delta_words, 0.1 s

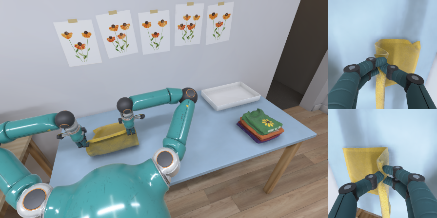R -224 653 686, -12 94 32, 28 34 -90, 0, tips 0 -5 141, 12 8 145, -12 7 145. L -452 654 613, -9 94 33, -28 -34 90, 0, tips 0 4 143, 12 0 142, -12 -11 147. Base. Camera 843, -4 60 80, 100 6 0

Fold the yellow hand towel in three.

R right 4 down 15 near 14 tipnear 2 tipright 1t500523486i500478489m500479489 L right 4 down 15 near 14 tipnear 3 tipright 1t500491495i500502499m500514494
